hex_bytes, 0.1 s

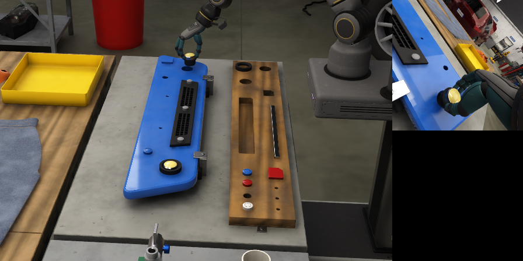R -9 889 2032, 1 100 0, -98 1 -20, 33, tips 13 15 104, 18 60 105, 3 61 106. Base. Camera 969, 1 50 86, 100 -2 0

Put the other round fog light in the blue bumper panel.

802802806800800800C70800800800800800800800800800800800800
